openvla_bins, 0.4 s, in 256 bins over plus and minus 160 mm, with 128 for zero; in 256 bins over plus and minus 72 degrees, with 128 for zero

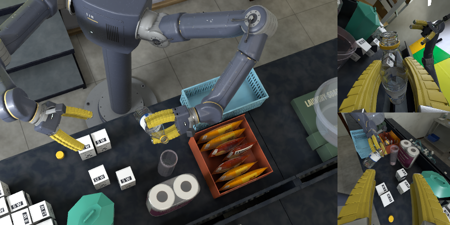R -270 63 1223, 76 36 55, -16 91 -37, 87. L -68 67 1366, -94 32 -6, -22 -76 -62, 54. Camera 1500, 9 -36 -93

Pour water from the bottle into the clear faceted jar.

128 128 128 128 128 128 201 147 111 122 102 142 123 106
